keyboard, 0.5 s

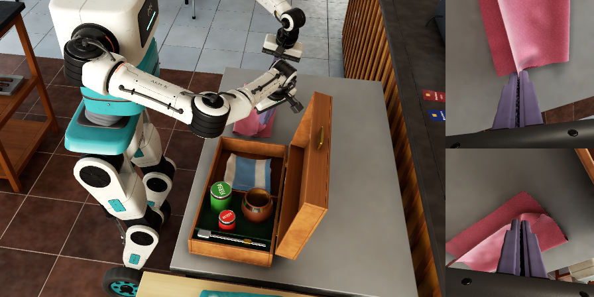R 137 916 1087, -10 93 36, -86 10 -51, 2. L 182 914 1317, -15 97 19, -96 -19 20, 2. Base. Camera 973, 0 69 72, 100 0 0

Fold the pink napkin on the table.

R> d20 f30 s4 j1 z16 L> d19 f29 s4 j1 z15
